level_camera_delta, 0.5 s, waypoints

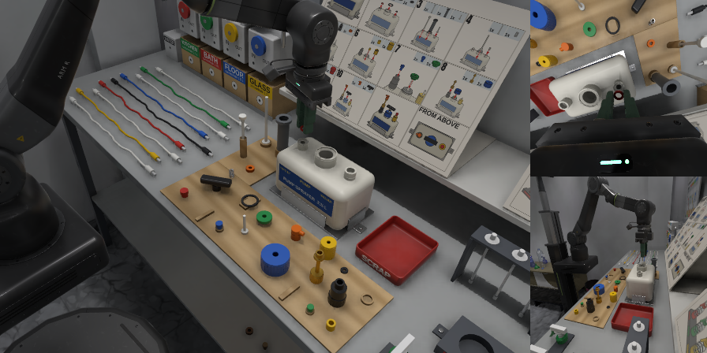R 94 548 826, 0 100 0, -46 0 89, 18. Base. Camera 1510, 1 65 76, 100 -1 0

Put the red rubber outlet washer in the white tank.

R499521499500500500494 B500500500
